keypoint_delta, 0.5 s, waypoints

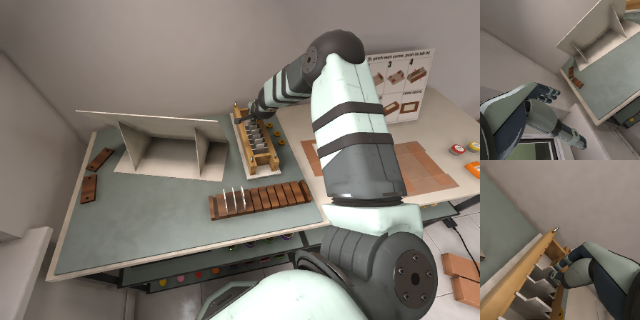R 48 560 611, -1 99 14, -14 -14 98, 0, tips 13 32 104, 14 43 105, 6 38 53, -9 36 47. L -467 321 38, 0 100 -1, 29 -1 -96, 81, tips 13 10 103, 18 -89 104, 3 -89 105, -11 -90 102. Base. Head -31 53. Camera 672, 0 80 60, 100 0 0

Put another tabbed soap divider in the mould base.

R501504500499500501499500501t498500500i500499500m500500500r500500500 L500500500 B500500500 E500500
